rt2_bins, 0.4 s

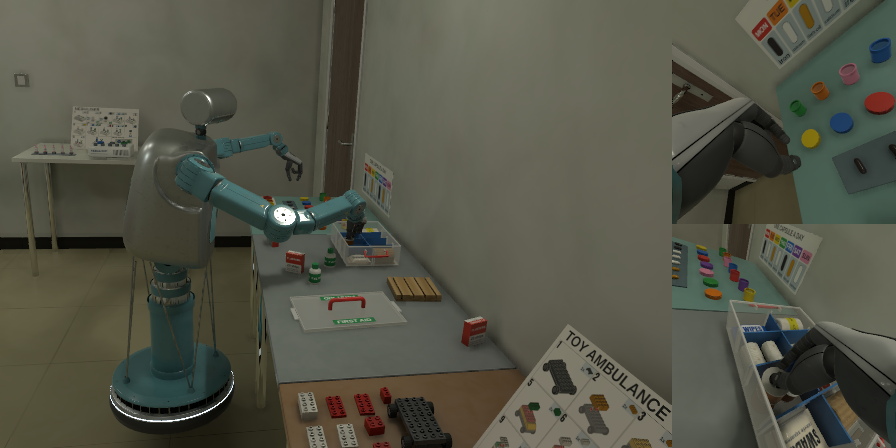R 651 -112 847, -15 28 -95, 74 66 8, 0, tips 15 38 124, 16 56 125, 7 45 63. L 544 656 892, 1 0 -100, -98 -21 0, 12, tips 15 -28 124, 15 -66 126, 6 -43 74. Base. Camera 163 -1910 1482, 22 93 -30, 98 -21 7

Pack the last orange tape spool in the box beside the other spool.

0 128 128 106 128 128 128 255 128 128 128 128 128 128 128 128 128 128 128 128 128 128 128 223 128 128 128 128 128 128 128 128 128 128 128 128
